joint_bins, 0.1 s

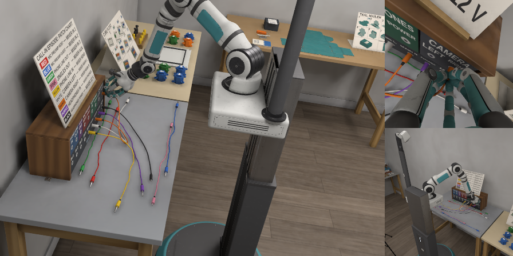R joints 33 55 106 -47 -30 128, 639 -264 147, 70 -2 -71, -25 -94 -22, 7, tips 0 -11 145, 10 -3 145, 5 8 145, -7 12 147, -13 -5 147. Torso joints 908. Camera 221 1493 1169, 0 -84 -55, -99 -8 13

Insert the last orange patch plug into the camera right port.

128 128 129 128 128 127 0 128 125 129 132 127 129 131 132 130 125 131 129 124 126 130 128
